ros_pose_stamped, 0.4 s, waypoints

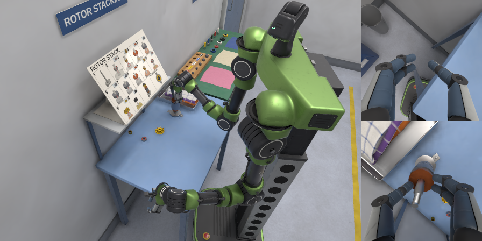R 440 -470 140, 9 -9 -99, -58 81 -12, 37, tips 0 -26 144, 12 29 147, -12 27 146. L 464 262 107, 47 0 -88, 23 -97 12, 24, tips 0 21 146, 12 -20 147, -12 -20 146. Base. Camera 303 767 1153, 6 -71 -70, -99 -10 2
right_pose: {position: {x: 0.4398, y: -0.4704, z: 0.1396}, orientation: {x: -0.305, y: 0.950, z: -0.055, w: 0.027}}
right_gripper: {position: 0.0367}
right_thumb: {thumb_x: 0.0000, thumb_y: -0.0258, thumb_z: 0.1443}
right_index: {index_x: 0.0115, index_y: 0.0292, index_z: 0.1465}
right_middle: {middle_x: -0.0115, middle_y: 0.0267, middle_z: 0.1462}
left_pose: {position: {x: 0.4644, y: 0.2617, z: 0.1072}, orientation: {x: 0.962, y: 0.128, z: 0.239, w: 0.030}}
left_gripper: {position: 0.0241}
left_thumb: {thumb_x: 0.0000, thumb_y: 0.0212, thumb_z: 0.1457}
left_index: {index_x: 0.0115, index_y: -0.0202, index_z: 0.1469}
left_middle: {middle_x: -0.0115, middle_y: -0.0196, middle_z: 0.1465}
base: {forward: 0.0000, left: 0.0000, turn_left: 0.000}

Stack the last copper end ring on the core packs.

right_pose: {position: {x: 0.4397, y: -0.4709, z: 0.1344}, orientation: {x: -0.305, y: 0.950, z: -0.054, w: 0.028}}
right_gripper: {position: 0.0216}
right_thumb: {thumb_x: 0.0000, thumb_y: -0.0103, thumb_z: 0.1388}
right_index: {index_x: 0.0115, index_y: 0.0179, index_z: 0.1432}
right_middle: {middle_x: -0.0115, middle_y: 0.0159, middle_z: 0.1437}
left_pose: {position: {x: 0.4644, y: 0.2626, z: 0.1069}, orientation: {x: 0.963, y: 0.123, z: 0.240, w: 0.031}}
left_thumb: {thumb_x: 0.0000, thumb_y: 0.0208, thumb_z: 0.1457}
left_index: {index_x: 0.0115, index_y: -0.0203, index_z: 0.1468}
left_middle: {middle_x: -0.0115, middle_y: -0.0191, middle_z: 0.1464}
base: {forward: 0.0001, left: 0.0002, turn_left: 0.000}
